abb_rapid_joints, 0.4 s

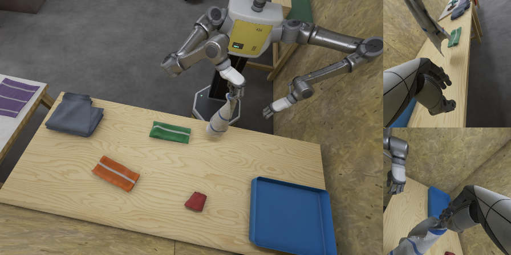R joints 64 41 -19 119 75 -89 11, 617 -79 471, 21 15 -97, 44 87 23, 0, tips 17 43 135, 26 55 136, 6 56 135, -11 51 131. L joints 91 84 -114 138 57 -23 30, 498 216 204, 0 0 -100, -53 85 0, 35, tips 14 -25 134, 25 -76 135, 6 -76 135, -11 -77 131. Torso joints 771. Base. Camera 1136 -251 1150, -43 0 -90, -15 99 8
T_ROB_R: MoveAbsJ [64.0,40.5,-18.6,118.8,75.4,-89.0,10.7], vmax, fine, tool0;
T_ROB_R: g_MoveTo 0.0;
T_ROB_R: Set_thumb [17.2,43.1,134.8];
T_ROB_R: Set_index [26.3,54.8,136.0];
T_ROB_R: Set_middle [6.0,56.3,135.1];
T_ROB_R: Set_ring [-11.4,51.3,131.1];
T_ROB_L: MoveAbsJ [90.7,83.7,-113.9,137.8,57.2,-23.1,30.2], vmax, fine, tool0;
T_ROB_L: g_MoveTo 35.0;
T_ROB_L: Set_thumb [14.4,-25.1,134.1];
T_ROB_L: Set_index [24.8,-76.2,135.2];
T_ROB_L: Set_middle [6.5,-76.5,135.3];
T_ROB_L: Set_ring [-11.5,-76.6,130.9];
Set_torso [771.3];
Set_base [0.0,0.0,0.0];

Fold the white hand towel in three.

T_ROB_R: MoveAbsJ [64.0,40.5,-18.6,118.8,75.3,-89.1,10.7], vmax, fine, tool0;
T_ROB_R: Set_thumb [23.8,88.4,107.3];
T_ROB_R: Set_index [17.4,27.1,120.7];
T_ROB_R: Set_middle [5.1,43.3,127.8];
T_ROB_R: Set_ring [-11.4,51.6,131.7];
T_ROB_L: g_MoveTo 34.8;
T_ROB_L: Set_thumb [13.8,-25.0,134.2];
Set_base [-0.1,0.0,0.0];
